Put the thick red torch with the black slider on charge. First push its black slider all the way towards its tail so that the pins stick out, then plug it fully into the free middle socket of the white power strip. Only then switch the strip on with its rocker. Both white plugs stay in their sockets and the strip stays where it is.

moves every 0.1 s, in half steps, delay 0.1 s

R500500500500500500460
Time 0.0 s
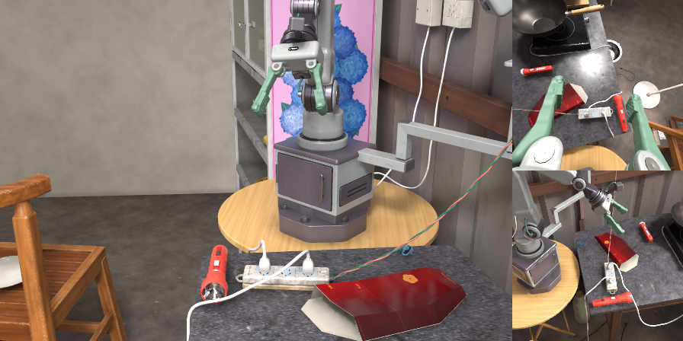C520 R510564489482572433407510536100

R496506502498506496460
R489516507496518489460
R471536515496528483460
R451562524494536482460
R439580532496534486460
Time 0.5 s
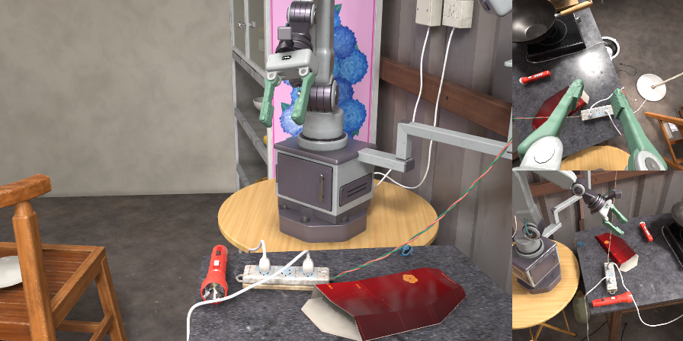C520 R503572492477572435418521552032

R434588533499526492469
R430590535501524493500
R429588537501524493500
R436578535497532485500
R448564530489542472500
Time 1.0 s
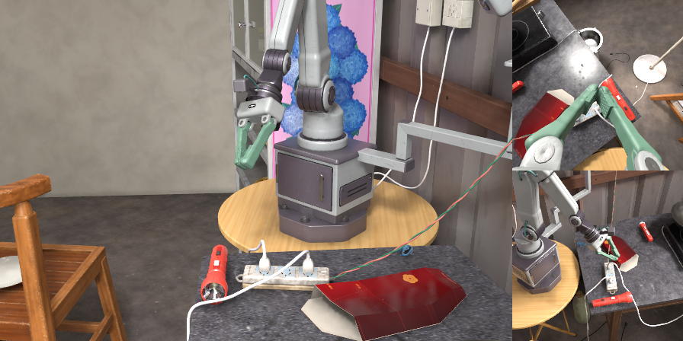C520 R486596501469574441436530571000

R461548521485546466500
R471536515482546463500
R478530510481546460500
R482526508481544460500
R485524508481544460500
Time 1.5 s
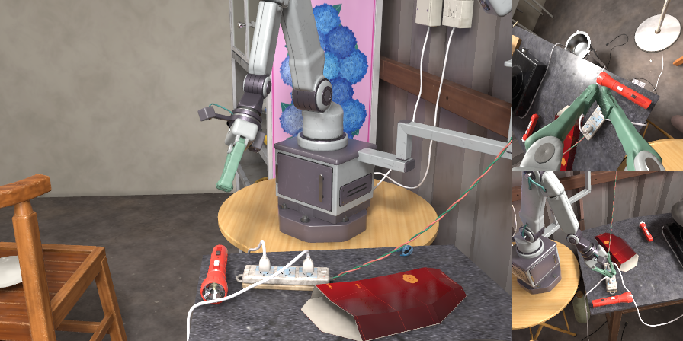C520 R478606505471576441485557581000

R485526508481544457500
R487526510482544456500
R487526510484542457500
R488528508484542457500
R489528509484542457500
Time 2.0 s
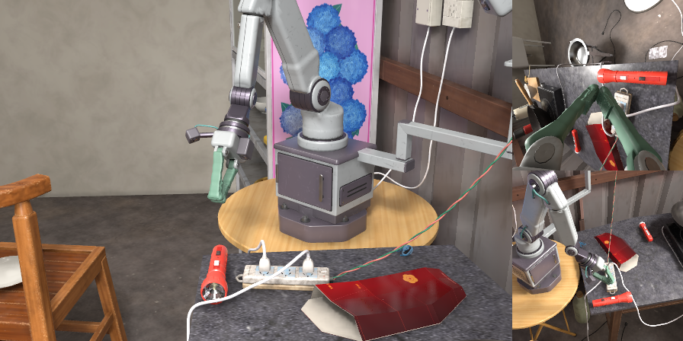C520 R475613507478577440541564565000

R491528511485542456500
R492530509487542454500
R492532509488542453500
R495534509488542453500
R499538510489540451500
